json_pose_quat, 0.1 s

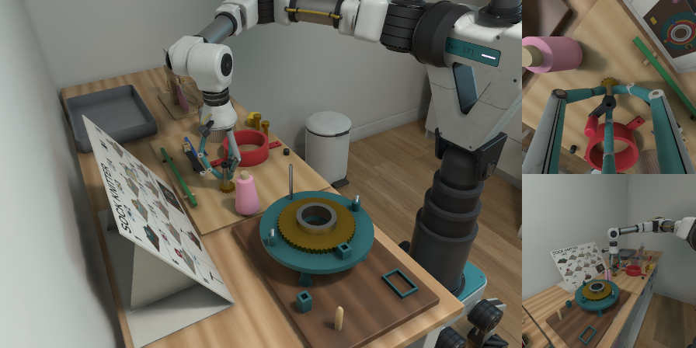R 526 -311 58, 0 0 -100, 18 -98 0, 13, tips 0 -12 199, 11 6 199, -12 7 199. Base. Camera 863 452 648, -41 -70 -58, -85 53 -5
{"arm": {"position": [0.526, -0.311, 0.058], "rotation": [0.000, 0.996, 0.089, -0.001], "gripper": 0.013, "thumb": [0.000, -0.012, 0.199], "index": [0.011, 0.006, 0.199], "middle": [-0.012, 0.007, 0.199]}, "base": [0.000, 0.000, 0.000]}

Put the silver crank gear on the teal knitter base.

{"arm": {"position": [0.526, -0.312, 0.086], "rotation": [0.000, 0.996, 0.088, 0.000], "gripper": 0.000, "thumb": [0.000, -0.003, 0.196], "index": [0.001, 0.001, 0.195], "middle": [-0.001, 0.000, 0.195]}}
